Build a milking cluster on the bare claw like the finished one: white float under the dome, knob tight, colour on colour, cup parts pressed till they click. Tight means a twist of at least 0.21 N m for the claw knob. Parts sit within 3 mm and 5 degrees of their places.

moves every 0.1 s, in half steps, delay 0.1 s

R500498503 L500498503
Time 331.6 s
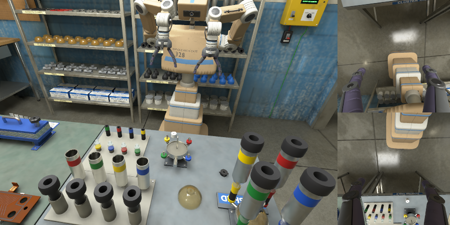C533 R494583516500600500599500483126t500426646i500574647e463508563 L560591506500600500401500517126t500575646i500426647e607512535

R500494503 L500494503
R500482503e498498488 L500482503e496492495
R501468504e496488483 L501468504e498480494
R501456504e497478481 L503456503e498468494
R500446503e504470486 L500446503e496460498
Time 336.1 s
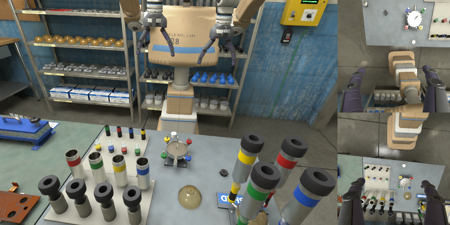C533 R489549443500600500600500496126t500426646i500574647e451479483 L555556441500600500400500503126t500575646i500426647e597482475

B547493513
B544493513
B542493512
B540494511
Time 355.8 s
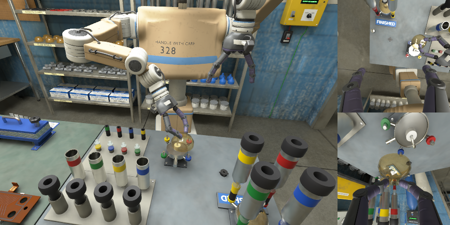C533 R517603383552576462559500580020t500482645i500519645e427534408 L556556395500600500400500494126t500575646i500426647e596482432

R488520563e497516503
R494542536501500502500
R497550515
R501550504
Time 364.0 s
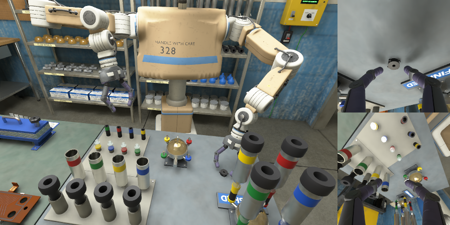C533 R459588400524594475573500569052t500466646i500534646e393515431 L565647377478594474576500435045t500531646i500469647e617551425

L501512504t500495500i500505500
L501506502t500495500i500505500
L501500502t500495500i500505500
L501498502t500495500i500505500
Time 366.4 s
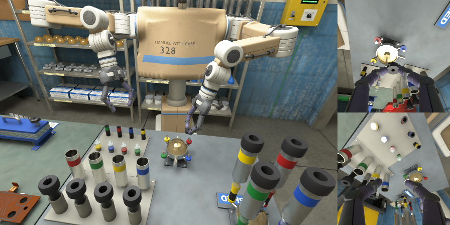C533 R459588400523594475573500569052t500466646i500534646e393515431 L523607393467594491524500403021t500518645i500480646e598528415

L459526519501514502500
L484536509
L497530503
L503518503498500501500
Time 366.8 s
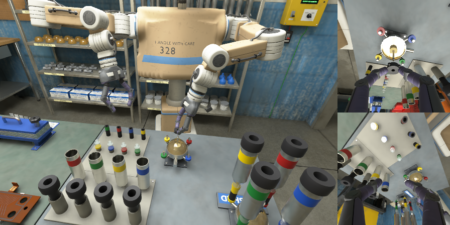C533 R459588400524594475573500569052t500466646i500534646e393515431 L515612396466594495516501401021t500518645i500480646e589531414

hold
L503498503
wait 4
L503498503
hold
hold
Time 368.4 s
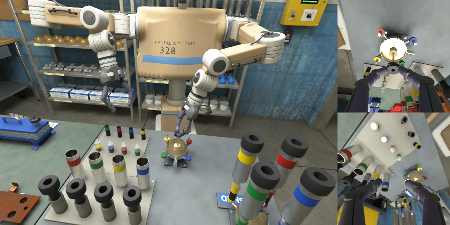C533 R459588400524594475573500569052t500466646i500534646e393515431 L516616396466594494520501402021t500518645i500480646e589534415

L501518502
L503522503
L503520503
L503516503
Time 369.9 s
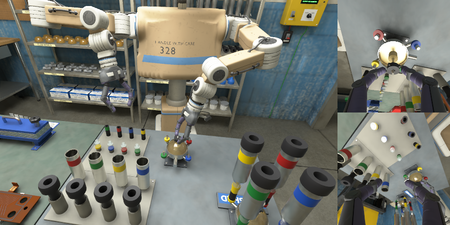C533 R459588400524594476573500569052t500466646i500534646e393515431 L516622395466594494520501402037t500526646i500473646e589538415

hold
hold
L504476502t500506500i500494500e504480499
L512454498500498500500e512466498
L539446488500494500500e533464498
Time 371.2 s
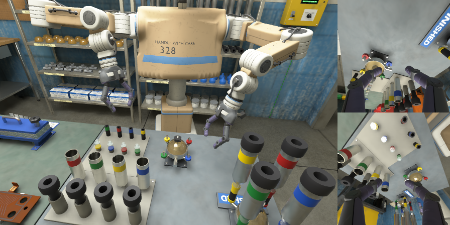C533 R459588400524594475573500569052t500466646i500534646e392515431 L549613382467594488536501407053t500535646i500466646e615531420

L603518460499482498500
L604522459499480498500
L603528460500480500500
L600534463499482498500e515514508
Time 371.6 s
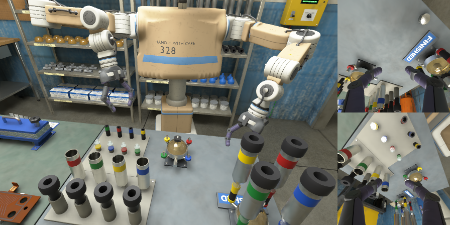C533 R459588400524594475573500569052t500466646i500534646e392515431 L570617373469594484548501412053t500535646i500466646e624533425

L597538463499484498500e504516502
L591546465499486498500e494524500
L585560467499486498500e482536494
L560570478499488498500
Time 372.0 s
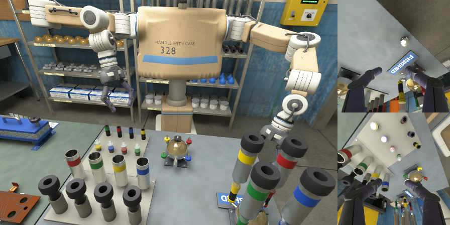C533 R459588400523594475573500569052t500466646i500534646e392515431 L590625365471594481558501418053t500535646i500466646e626536427

L537576487499492498500
L514562498
L504544502
L500522503
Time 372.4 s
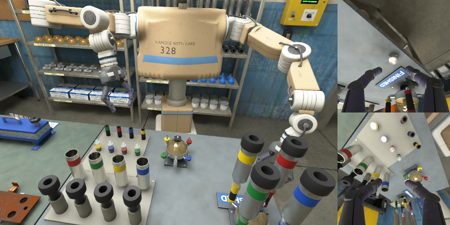C533 R459588400523594475573500569052t500466646i500534646e393515431 L599640361473594479562501422053t500535646i500466646e621545425

hold
hold
L500496503500498500500
hold
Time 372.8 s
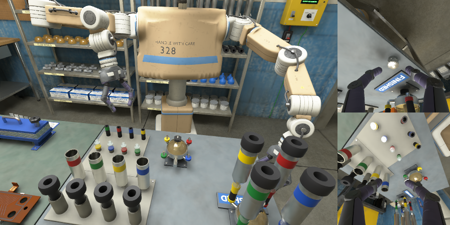C533 R459588400523594475573500569052t500466646i500534646e393515431 L599643361473594479562500422053t500535646i500466646e619548425

hold
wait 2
L498496504
L497496505
hold
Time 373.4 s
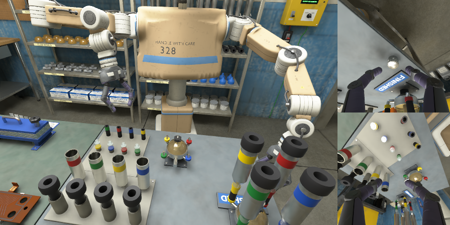C533 R459588400523594475573500569052t500466646i500534646e393515431 L599643361473594479563500422053t500535646i500466646e619548425

hold
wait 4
L500508503t500496500i500505500
L500518503
L501522504t500496500i500505500
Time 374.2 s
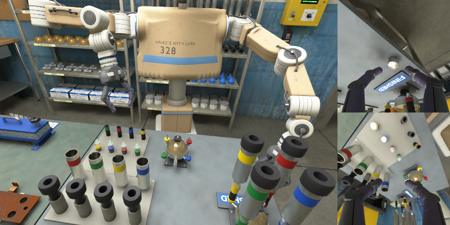C533 R459588400523594475573500569052t500466646i500534646e393515431 L599644361473594479563500422049t500533646i500467646e619548425

L500520506t500496500i500505500
L498514504t500496500i500505500
L500508503t500496500i500505500
Lt500496500i500505500
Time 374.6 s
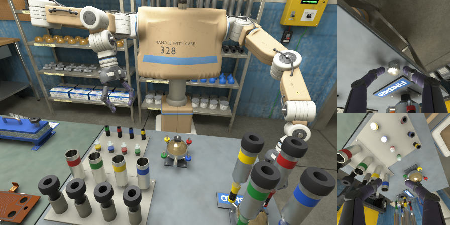C533 R459588400523594475573500569052t500466646i500534646e393515431 L599649361473594479563501422038t500528646i500473646e616552424

Lt500496500i500505500
Lt500496500i500505500
Lt500496500i500505500
Lt500496500i500505500
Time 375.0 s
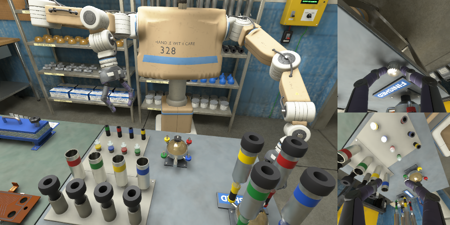C533 R459588400523594475573500569052t500466646i500534646e393515431 L599649361473594479563500422028t500523646i500479647e615552424

Lt500501500i500501500
L500492506t500491497i500515495
L497472505t500481493i500528487
L491446508t500473488i500537480
L473422515i500535480
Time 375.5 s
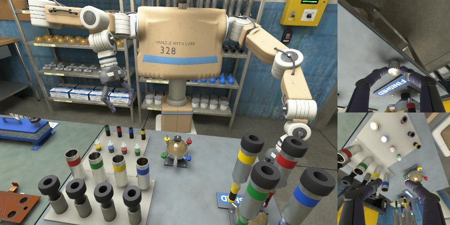C533 R459588399523594476573500569052t500466646i500534646e393515431 L599646361473594479563500422023t500521646i500482646e617551425

L453408524t500474488i500537480
L433410533
L419418537
L409428541
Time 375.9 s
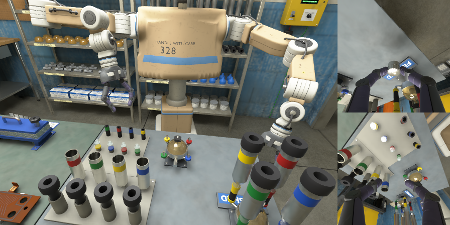C533 R459588400523594475573500569052t500466646i500534646e392515431 L588629366474594478563500422022t500520645i500482646e626540427

L407436542e488470489
L404444542e476472481
L404450542e465476477
L401454544
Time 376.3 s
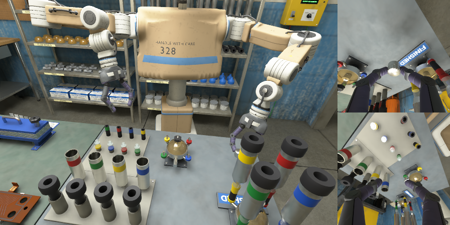C533 R459589400523594476573500569052t500466646i500534646e393515431 L569617374474594478563500422022t500520645i500482646e625534426

L398456544
L400464545
L395464547
L397470545
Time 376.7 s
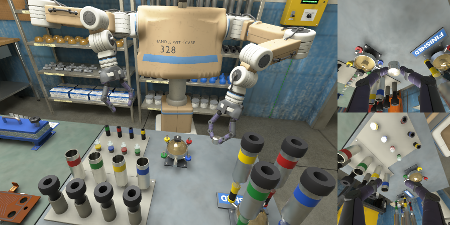C533 R459589400523594476573500569052t500466646i500534646e393514431 L548609383474594478563500422022t500520645i500482646e616530421

L395474547
L394482548e405488478
L398494547e406494485
L414514538e417510492
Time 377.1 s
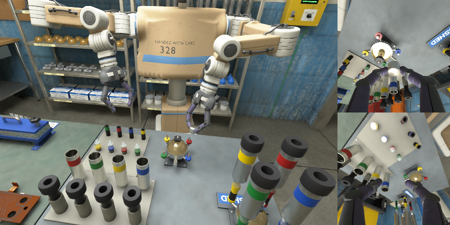C533 R459589400523594476573500569052t500466646i500534646e393514431 L526605392474594479563500422022t500520645i500482646e599528415

L441528526e441524498
L472540516e469532500
L491536508e490524501
L501522504
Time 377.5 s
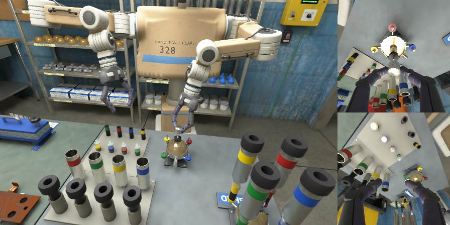C533 R459589400524594475573500569052t500466646i500534646e393514431 L515611396474594479563500422022t500520645i500482646e586531414

hold
hold
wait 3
L504498502
L506498500
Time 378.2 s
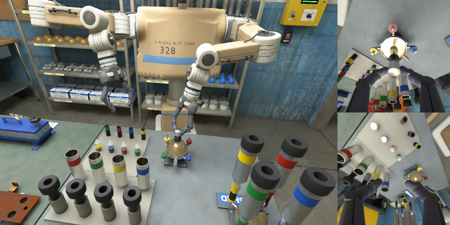C533 R459588400524594475573500569052t500466646i500534646e393515431 L515613396473594479563500422022t500520645i500482646e585533414

hold
hold
L501496502
hold
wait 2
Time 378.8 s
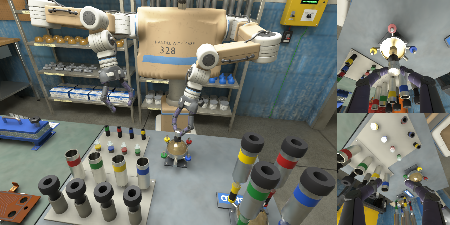C533 R459588400524594475573500569052t500466646i500534646e393515431 L516613396473594479563500422022t500520645i500482646e586533414

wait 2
L501502504500500503500
L501506504500500506500
L503510503
L501508502
L501508502
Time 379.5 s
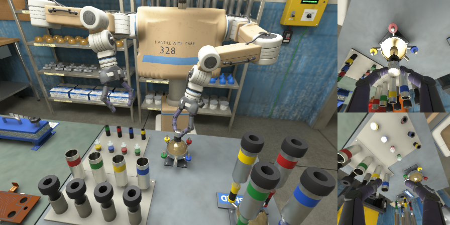C533 R459588400524594475573500569052t500466646i500534646e393515431 L516615396471593479563502422022t500520645i500482646e587535415

L503508503
L503504503
hold
hold
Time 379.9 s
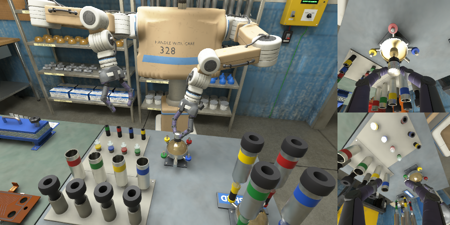C533 R459588400524594475573500569052t500466646i500534646e393515431 L516617396471593479563502422022t500520645i500482646e587536415

R521496500498480507500t500502500i500497500 Lt500487495i500520492
R541496499493456514500t500510498i500485497 Lt500500499i500501500
R558496498488434520500t500503500i500495500 Lt500502500i500498500
R563496497487420524500t500512497i500483496e568476450 L503494503t500504500i500496500
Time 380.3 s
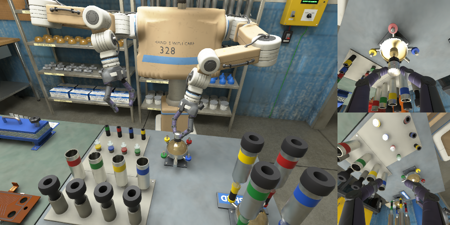C533 R462588399523595477562504578044t500469645i500530646e397513427 L516617396471593479563502422023t500521645i500481646e587536415

R561496498487412524500t500498501i500505502e573462459 L503472503t500510501i500489500
R558498498487410524500e572464465 L505446503t500514500i500484499
R552498500488412523500t500494502e568478469 L526424506500496500500t500510500i500488500
R552500500490410522500e565488471 L549416511499494498500i500494500
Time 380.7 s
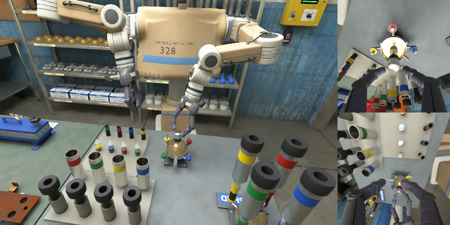C533 R474588398519596481507518598037t500472645i500526646e411507419 L516612396471593479563502422043t500531646i500471647e588533414

R551500499491410521500 L575426515499490498500e565436508
R548500498491408521500 L594440518502490499500e579440517
R550502500491408521500 L606454520502488499500e594452525
R547504500493410519500 L609466521502488499500e594462533
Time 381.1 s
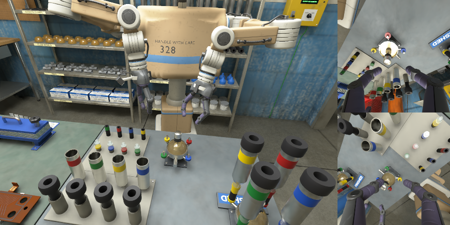C533 R484589398515598486444520580043t500470646i500530647e424504413 L530597398473593476567501426054t500536646i500465647e600520416

R547502500494408515500 L609470521502486499500e596462542
R547504500496406517500 L612476521502486499500e598474551
R546506498496406514500 L613482522502488499500e600488560
R547506497496406514500 L615484521500488497500
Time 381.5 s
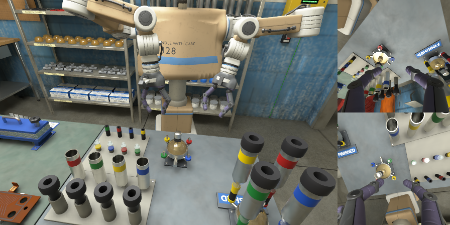C533 R494591397510599490405513529043t500470646i500530647e437502411 L552591402475593474574501433054t500536646i500465647e620513424

R548510498498406513500 L613488522500490497500
R546512498499408511500 L606492520502490499500
R546514498501408510500 L588494517502492499500
R546520498501406510500 L567494514500494497500
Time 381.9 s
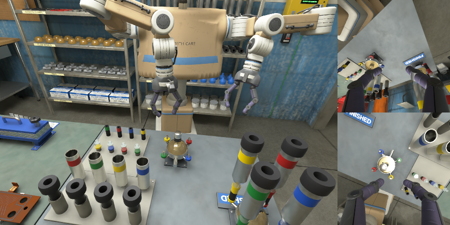C533 R504593397506600494406503465043t500470646i500530647e451502411 L575589406478593472579501438054t500536646i500465647e640514440

R543528498502406509500 L536496509
R540538498504410507500
R530550498504422505500
R517556501503440503500
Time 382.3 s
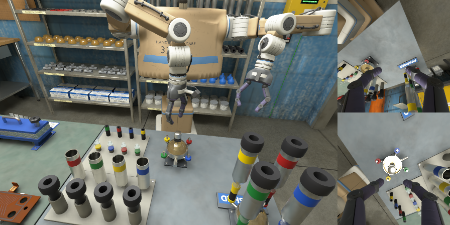C533 R513599396501600499448500415043t500470646i500530647e465504413 L585589408479594472580500440054t500536646i500465647e646516448

R505552503501464502500
R500540503
R497522503
hold
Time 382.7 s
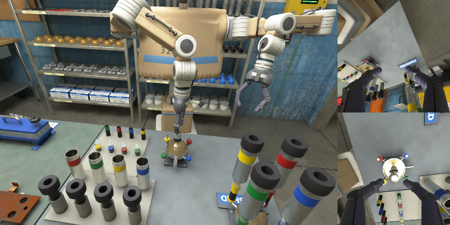C533 R516610396499600501474500403043t500470646i500530647e472510413 L584589407479594472580500440054t500536646i500465647e646516447

hold
R498496501
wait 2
R497498503 L496496501
R494498502 L494496502
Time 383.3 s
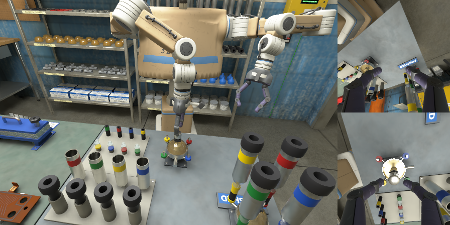C533 R516611396499600500474500404043t500470646i500530647e472511413 L584589407479594472580500440054t500536646i500465647e646516447

L494496502
hold
L497498503
hold
